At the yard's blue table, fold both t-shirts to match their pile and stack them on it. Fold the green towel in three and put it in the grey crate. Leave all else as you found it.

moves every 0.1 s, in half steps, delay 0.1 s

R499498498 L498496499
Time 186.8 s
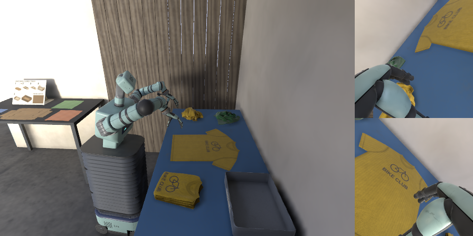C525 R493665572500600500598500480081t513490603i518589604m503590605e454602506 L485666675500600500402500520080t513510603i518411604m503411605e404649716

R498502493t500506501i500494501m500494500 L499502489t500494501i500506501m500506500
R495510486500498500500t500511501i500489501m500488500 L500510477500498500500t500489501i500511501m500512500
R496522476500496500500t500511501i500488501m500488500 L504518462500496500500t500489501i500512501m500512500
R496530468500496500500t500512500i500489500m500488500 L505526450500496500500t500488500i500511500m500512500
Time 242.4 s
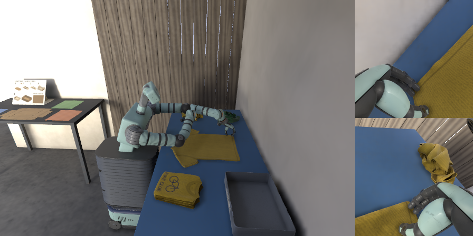C525 R524709645500600500512500599028t512520604i518560605m504560605e497685556 L603709614500600500401500513027t512481604i518441605m503440605e515664654

hold
R499498498
Lt501501500
hold
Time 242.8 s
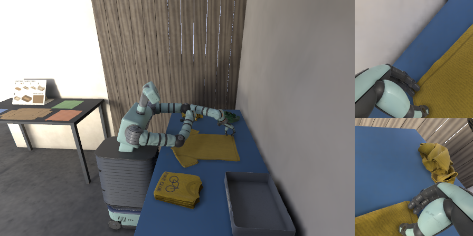C525 R524709644500600500512500599027t512520604i518560605m504560605e497685556 L603709614500600500401500513027t512481604i518441605m503440605e515664654

Rt501499500 Li500500501
Ri500500501m500500501
hold
R499498498 Li500499500
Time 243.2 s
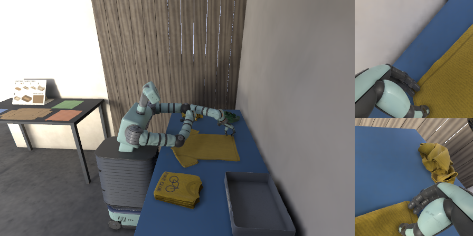C525 R524709644500600500512500599028t513519604i518560605m504560605e497685556 L603709614500600500401500513028t513481604i518441606m503440605e515664654

hold
Rm499500500
hold
Ri500500499
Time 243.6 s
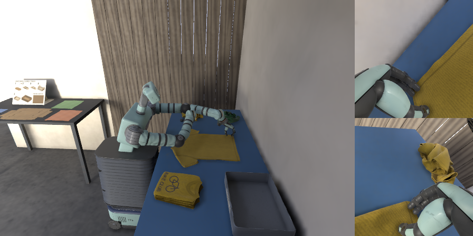C525 R524709644500600501512499599028t513519604i518560606m503560605e497685556 L603709614500600500401500513028t513481604i518440606m503440605e515664654

Lt500500501
R499498496t500504500i500494500m500495500 L494498500t500496500i500506500m500505500
R498498493i500496500 L492498500
R496498493i500496500m501495500 L490498499t500495500i500506500m500505500
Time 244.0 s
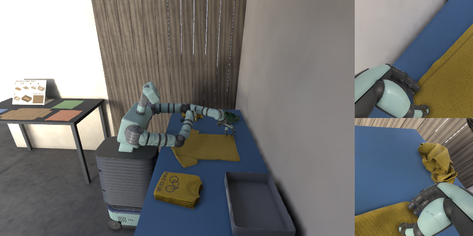C525 R524709644500600501512500599024t513521604i518557605m503558605e497685556 L603709614500600500401500513024t513480605i518442606m503442605e515664654

Rt500503500i500495500m501495500 L490498499t500495500i500506500m500505500
R498498493t500503500m500495500 L490498499i500506500m500505500
R498498491t500503500i500496500m500495500 L489498501t500496500i500507500m500505500
R498498493t500503500i500495500m500495500 L489498501t500495500i500507500m500505500
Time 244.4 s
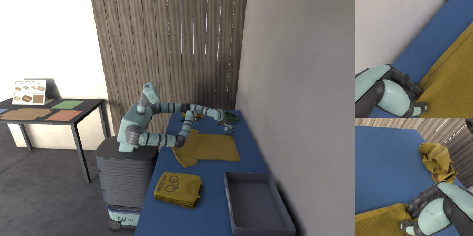C525 R524709643500600501512500599016t513524604i518553605m504552605e497686555 L602709614500600500401500513014t513475605i518448606m503448605e515664656

R498498493t500503500i500495500m500495500 L490500499i500507500m500505500
R498498493t500503500i500495500m500495500 L490500499t499495500i500507499m500505500
R498498493t499504500i500494500m500495500 L490500499t500495500i500508498m500506500
R498498493i500494500m500495500 L492500500t500495500i500507498m500506500
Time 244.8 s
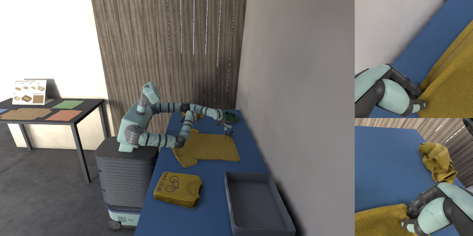C525 R524709642500600501513499599006t513528604i518547606m503546605e497686554 L601709614500600500401500513003t513470605i518456606m503454606e515664658

Rt500504500i500494499m500495500 Lt500494499m500506499
Rt500504500i500493498m500495500 L494500498t500497499i499503499m500505499
Rt500504500m500495499 Lt501482494i498512495m501506497
Rt500506500m500496500 Lt503469486i497521490m501510494
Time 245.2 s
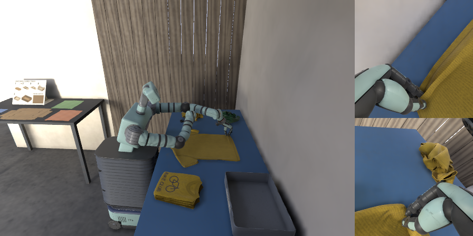C525 R524709641500600501512500599000t513530605i518542605m503541606e498686553 L600709615500600500401500513001t513471605i518457606m503457606e515664659

Rt500505500 Lt505461477i496527484m501514491
Rt501516495i498492497m501494497 Lt505461477
Rt503530485i497483491m501489493 Lt505461477
Rt505539476i497477486m502485490
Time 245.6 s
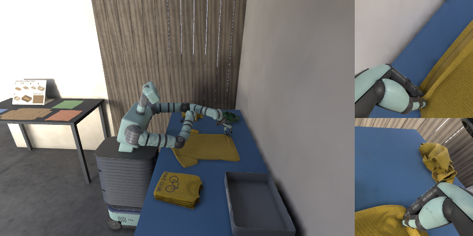C525 R524709641500600500512500599000t513532605i517538604m503540607e498686553 L600709615500600500401500513000t513469605i518458605m504460604e515664659

Rt505538477
R499494498 L497496497
R497478495 L497486497
R498458493502500499500 L495476495501500498500
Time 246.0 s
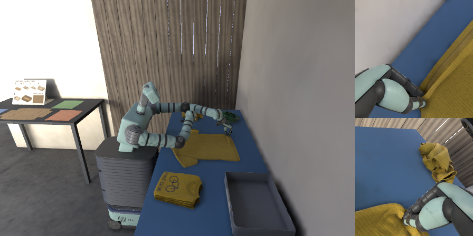C525 R524708641500600500512500599000t511533605i517535603m503540606e498686553 L600709614500600500401500513000t514469605i518458606m504460605e515664659

R495444486504500499500 L494466492503500497500
R494436478506500500500 L493462488503500497500
R492438467511500499500e511476459 L493464481505500495500
R493442457515500498500e511482445 L492468477506502493500
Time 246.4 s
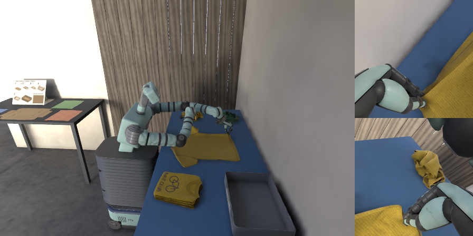C525 R523697638501600504513496599000t511533605i517535603m503540606e500681550 L600702613502600502401502512000t514469605i518458606m504460604e515661659

R493448448515500498500e506496441 L491472473506502493500
R492456444515500500500e501510442 L493474471508500494500
R492464440515498500500 L492478469508500494500
R491472435517498498500 L491482466508500492500
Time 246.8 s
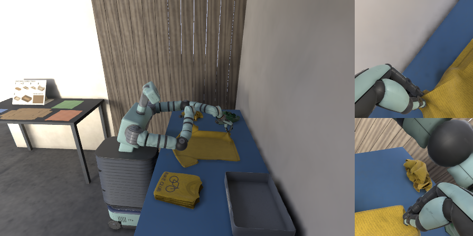C525 R522686627502599516512484598000t511534605i517535603m503540606e501679537 L599697607507600507401506513000t514469605i518458606m504460604e515658655

R489476433519500499500 L491482466509500490500e499488466
R490480431519500499500 L491486464508502492500
R490486431519500499500 L491488466508502492500
R492494431519500499500 L491494466508500492500
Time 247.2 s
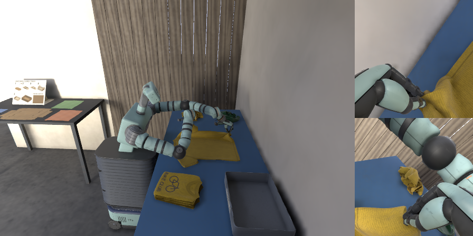C525 R520681612504595530512470595000t511534605i517535603m503540606e498685522 L598694599513598513402511515000t514469605i518458606m504460604e514655649

R492502431519500499500 L491498464508502492500
R492510431519500497500e452560448 L491502464509502490500
R490514431519498497500e446562454 L491504466509502490500
R491518433519498499500 L490506468508502492500
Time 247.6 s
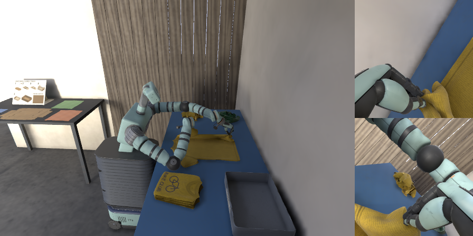C525 R518681599507590543511456589000t511534605i517535603m503540606e489696508 L597694592520596520403517517000t514469605i518458606m504460604e514655643

R501494496501500498500 L497494510498500501500
hold
hold
hold
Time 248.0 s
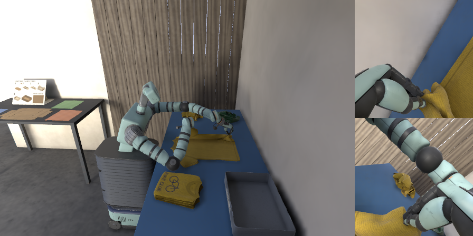C525 R518681599507590543511456589000t511534605i517535603m503540606e488696507 L597694592521596519403517517000t514469605i518458606m504460604e514655642

hold
hold
hold
hold
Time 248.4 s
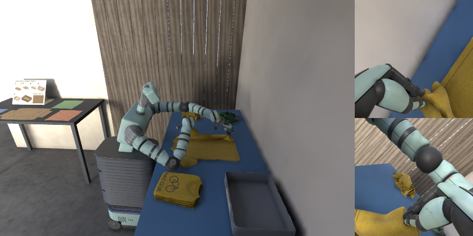C525 R518681598507590543511456589000t511534605i517535603m503540606e488696507 L597694592520596519403517517000t514469605i518458606m504460604e514655642

hold
hold
hold
hold
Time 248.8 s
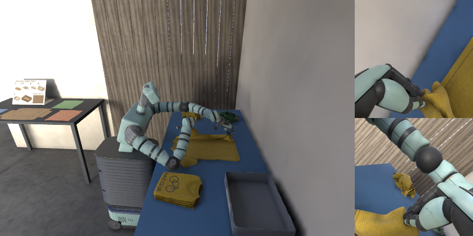C525 R518681598507590543511456589000t511534605i517535603m503540606e488696508 L597694592520596519403517517000t514469605i518458606m504460604e514655642

R498496501e500492492
Re501456465
Re503422445
R496498501e499408444
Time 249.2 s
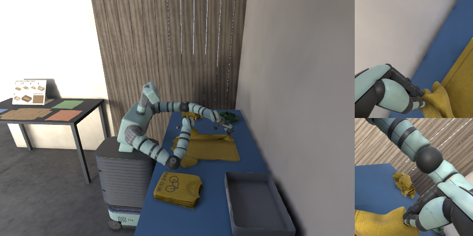C525 R519681599507590543511456589000t511534605i517535603m503540606e489692504 L597694592520596519403517517000t514469605i518458606m504460604e514655642

Re498406456 L496498501
Re494406467
Re494408478
Re493412488
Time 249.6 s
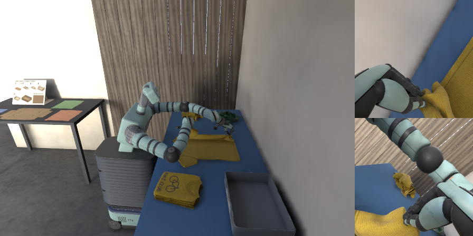C525 R518682599507590543511456589000t511534605i517535603m503540606e488670494 L597694592520596519403517517000t514469605i518458606m504460604e514655642

Re493420496
R498496499e494440500
Re498474501
hold
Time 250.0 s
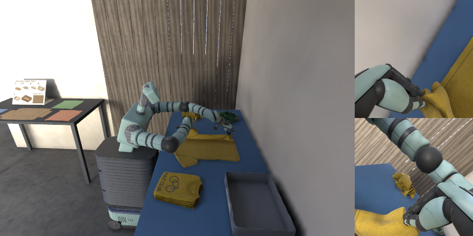C525 R518681598507590543511456589000t511534605i517535603m503540606e486652492 L597695592520596519403517517000t514469605i518458606m504460604e514655642

hold
hold
hold
hold
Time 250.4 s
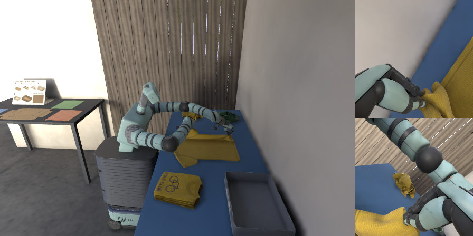C525 R518681598507590543511456589000t511534605i517535603m503540606e486651492 L597695592520596519403517517000t514469605i518458606m504460604e514655642

R496500491 L497498497502500501500
R496506476499500502500 L496500491502500499500
R495514464 L495502482505500495500
R495518459501500502500 L494504478507500496500
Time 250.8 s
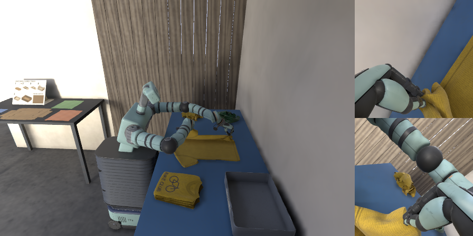C525 R518683595506590543511456589000t511534604i517535603m503540606e484652489 L597695590521595521403518517000t514469605i518458606m504460604e513655640

R493522457 L495508480505500495500
R493524457 L493510479506502493500
R492528461 L493512481506502493500
R492532462 L493514481505502495500
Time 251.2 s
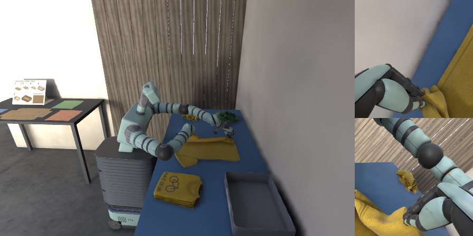C525 R517688586506590544512456589000t511534604i517535603m503540606e478658482 L597697586524594525404520518000t514469605i518458606m504460604e512657634

R494536467 L492516483505502495500
R495538474e485522488 L493518488
R495542480 L494518492503500497500
R496544484 L495518495
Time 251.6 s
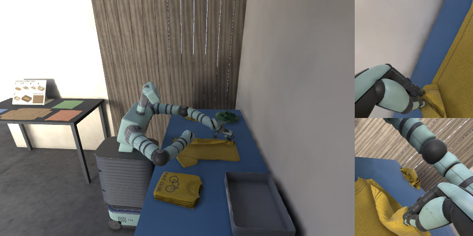C525 R516697577506590544511456589000t511534604i517535603m503540606e473663478 L596702581528592529405523520000t514469605i518458606m504460604e511660630

R497536489 L495514496501500498500
R497524495 L494508498501502498500
R498510499
hold
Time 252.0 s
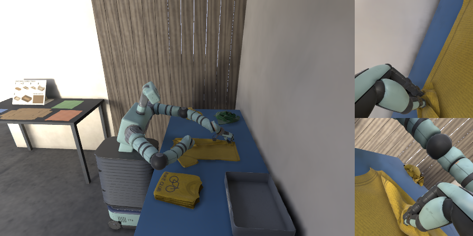C525 R516705575505590544512456589000t511534604i517535603m503540606e471668476 L596705580529591529405524521000t514469605i518458606m504460604e510662627

hold
hold
hold
L496498505
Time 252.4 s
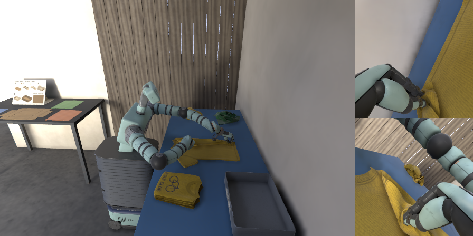C525 R516705575506590544512456589000t511534604i517535603m503540606e471668476 L596705580529591529405524521000t514469605i518458606m504460604e510662627

R498496506 L498498508
R498496508 L498498508
hold
hold
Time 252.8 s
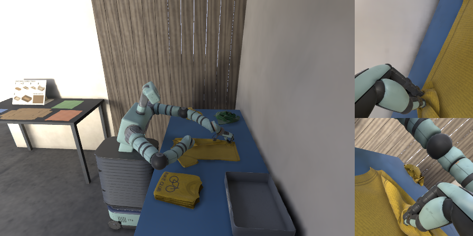C525 R516705576506590544511456589000t511534604i517535603m503540606e471668476 L596705581529591529405524521000t514469605i518458606m504460604e510662628

hold
hold
hold
hold
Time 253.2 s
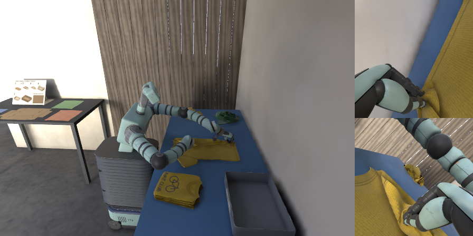C525 R516705576506590544511456589000t511534604i517535603m503540606e471668476 L596705581529591529405524521000t514469605i518458606m504460604e510662628

R499486504 L495488509
R498474508 L496478514
R499468512 L497474520
R500466515 L498474522
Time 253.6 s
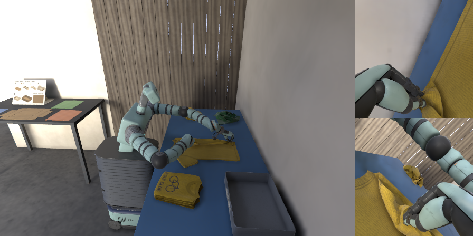C525 R516701576506590544511456589000t511534604i517535603m503540606e471667477 L597703582529591529405524521000t514469605i518458606m504460604e511661630

R500472516 L499478525
R499482518 L497486526
R501496521 L498494529
R501506521 L500502531e505498520
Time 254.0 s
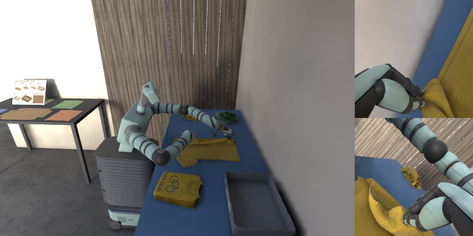C525 R516697580505590544511456589000t511534604i517535603m503540606e474664478 L597700587529591529405524521000t514469605i518458606m504460604e512659635

R500516516 L499510525
R499522512 L498514516
R497524503e505514504 L496518507
R497524495e500512500 L496518501
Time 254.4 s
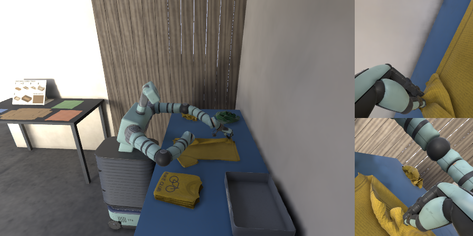C525 R517701583505590544512456589000t511534604i517535603m503540606e476666480 L598703591529591529405524521000t514469605i518458606m504460604e513659640

R498518493e497516497 L495516496
R496512493 L495508495
L497504497
hold
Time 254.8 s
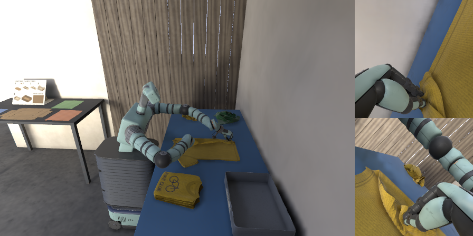C525 R516706581506590544512456589000t511534604i517535603m503540606e475668480 L597706590529591529405524521000t514468605i518458606m504460604e513661639

hold
hold
hold
R498498501
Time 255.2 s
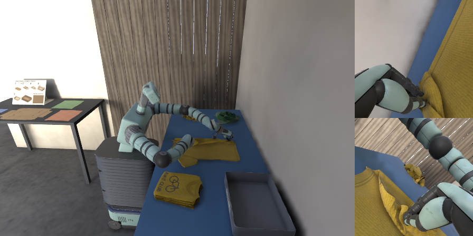C525 R516706581506590544511456589000t511534604i517535603m503540606e475668479 L597707590529591529405524521000t514468605i518458606m504460604e513661639

R499492504 L497492503
R500478508498500499500 L497486503
R500464515496500501500 L496478505
R500452523 L496470507
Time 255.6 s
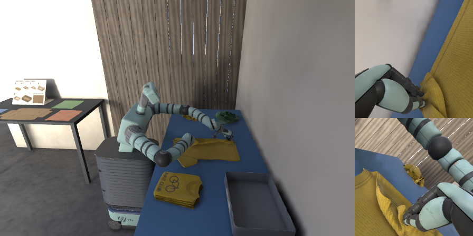C525 R517704581506590543511456589000t511534604i517535603m503540606e476667480 L598705590529591529405524521000t514468605i518458606m504460604e513661639

R500446529496500501500 L497466512
R499446533496500501500 L498468514
R501450535496500499500 L498472516
R503456536496500499500e525464532 L497478518
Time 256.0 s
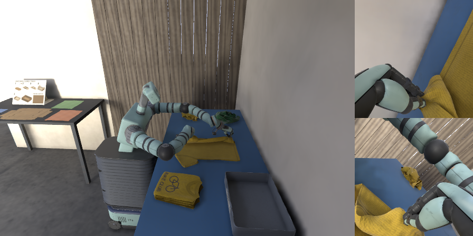C525 R517692588505592540512460591000t511534604i517535603m503540606e480659484 L598699592529591529405524521000t514468605i518458606m504460604e514658641

R502462538494500500500 L499482520
R503468542494500500500 L499488520
R504472547492500500500 L499492525
R503474549491500502500 L502494532
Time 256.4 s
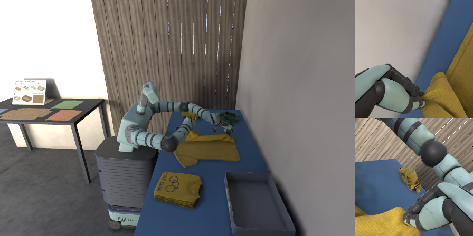C525 R518685596504593536512464593000t511534604i517535603m503540606e485650491 L598696596529591529405524521000t514468605i518458606m504460604e514656645

R504476553491500502500 L502494538
R503478557490502499500 L501494542e501496527
R502482554492502500500 L499496541e501496527
R501488544494500500500 L499496533
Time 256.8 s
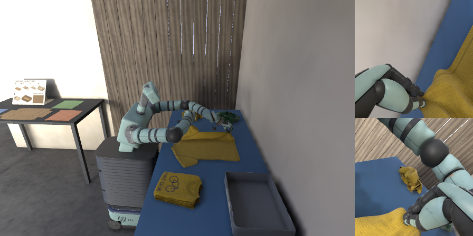C525 R520680608503596528513471595000t511534604i517535603m503540606e491643503 L599695604529591529405524521000t514468605i518458606m504460604e514655652

R501494527496500499500 L500498523
R499496510
hold
hold
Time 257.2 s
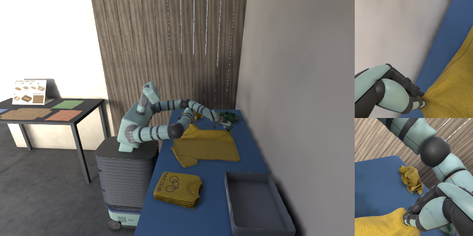C525 R521680613503597526513474596000t511534604i517535603m503540606e494640510 L600696608529591529405524521000t514468605i518458606m504460604e514654656

hold
R498498501 L496496501
hold
R498498499
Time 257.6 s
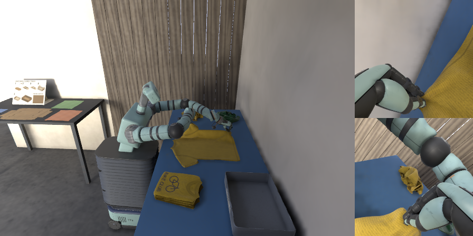C525 R520680613503596526513474596000t511534604i517535603m503540606e494640510 L600696608529591529405524521000t514468605i518458606m504460604e514654656

hold
hold
hold
R496504491502500501500 L498504499
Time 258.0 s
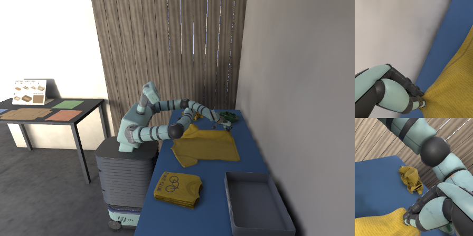C525 R521680612503596526513474596000t511534604i517535603m503540606e494640510 L600695608529591529405524521000t514468605i518458606m504460604e514654656

R495512482506500500500 L500512500
R493518471509500498500 L502516501
R493522465511500499500 L502518501
R493524463511500499500 L499514498502500499500
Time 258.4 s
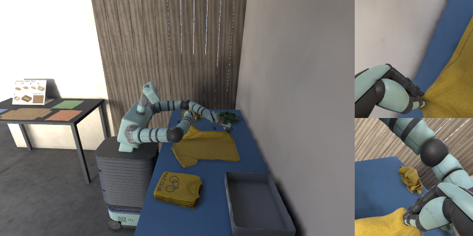C525 R520683608504595531512469594000t511534604i517535603m503540606e493644505 L600699608529591529405524521000t514468605i518458606m504460604e514656656

R492524462509500498500e484536460 L498510493506500500500
R492526462506500500500e483534462 L495506486509500498500
R493526463506500500500e483540464 L494502484509500498500
R493526465506498500500e482542466 L494504478509500498500
